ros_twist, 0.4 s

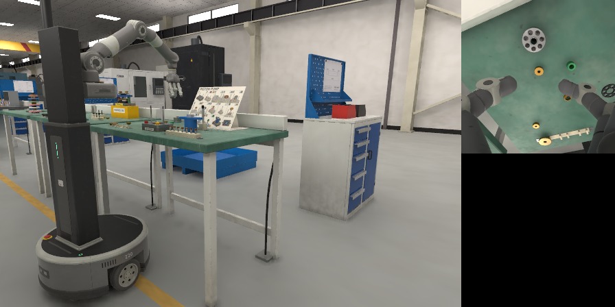R 741 52 1044, 0 0 -100, -52 -85 0, 57, tips 0 -41 165, 30 125 157, 0 39 167, -30 121 160. Base. Camera -912 -1541 1065, 82 53 -20, 54 -84 0

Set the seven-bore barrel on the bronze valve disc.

twist: {linear: {x: 0.008, y: 0.000, z: -0.020}, angular: {x: 0.00, y: 0.00, z: 0.00}}
gripper: {position: 0.061}
thumb: {thumb_x: 0.000, thumb_y: -0.008, thumb_z: 0.015}
index: {index_x: 0.000, index_y: 0.000, index_z: 0.000}
middle: {middle_x: 0.000, middle_y: 0.012, middle_z: 0.015}
ring: {ring_x: 0.000, ring_y: 0.000, ring_z: 0.000}
cmd_vel: {linear: {x: 0.000, y: 0.000}, angular: {z: 0.000}}
